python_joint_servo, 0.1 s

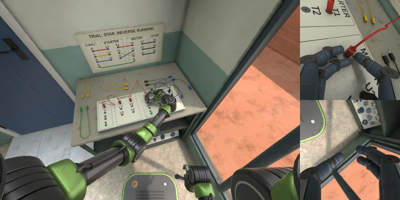R joints -2 -48 129 4 -96 11, 194 -222 695, 43 -6 -90, 89 -16 43, 24, tips 0 -21 145, 12 20 147, -12 20 146. L joints -38 32 56 -77 -64 -142, 681 18 840, 38 72 -58, 91 -19 36, 12, tips 0 17 144, 12 -20 146, -12 -5 142. Torso joints 553. Base. Head 0 53. Camera 105 -2 1551, 60 0 -80, 0 -100 0
right.servo_j([-0.027, -0.832, 2.256, 0.063, -1.670, 0.199])
right.gripper.move(0.024)
right.move_thumb(0.000, -0.021, 0.145)
right.move_index(0.012, 0.020, 0.147)
right.move_middle(-0.012, 0.020, 0.146)
left.servo_j([-0.658, 0.553, 0.982, -1.344, -1.111, -2.483])
left.gripper.move(0.012)
left.move_thumb(0.000, 0.017, 0.144)
left.move_index(0.012, -0.020, 0.146)
left.move_middle(-0.012, -0.005, 0.142)
torso.move(0.553)
base.move(0.000, 0.000, 0.000)
head.move(0.000, 0.921)

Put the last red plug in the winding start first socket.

right.move_middle(-0.012, 0.020, 0.147)
left.servo_j([-0.662, 0.551, 1.004, -1.334, -1.119, -2.503])
left.gripper.move(0.026)
left.move_thumb(0.000, 0.019, 0.145)
left.move_index(0.012, -0.018, 0.147)
left.move_middle(-0.012, -0.032, 0.147)
